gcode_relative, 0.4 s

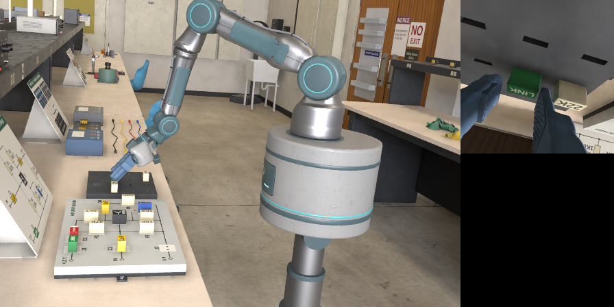R 630 -236 60, 63 6 -77, -10 99 0, 44. Base. Camera 498 1468 597, -14 -96 -24, -99 12 9

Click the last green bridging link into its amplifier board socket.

G91 G1 X0.7 Y-2.2 Z-9.8
